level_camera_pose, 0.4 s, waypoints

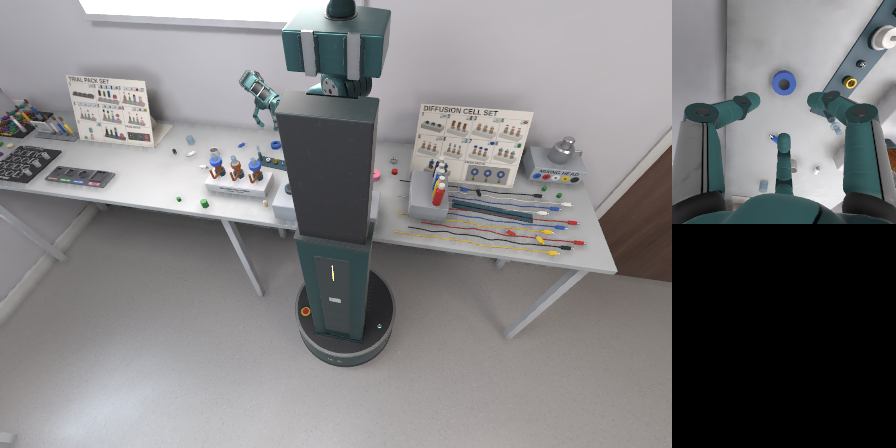R -323 855 1262, 0 100 0, -43 0 -91, 62, tips 0 -40 153, 34 20 153, -34 19 152. Base. Camera 986, -3 79 62, 100 3 0
R419714566500600500457500409062t500500500i500500500m500500500 B500500500

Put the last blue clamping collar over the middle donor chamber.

R419735566500600500457500409062m500501500
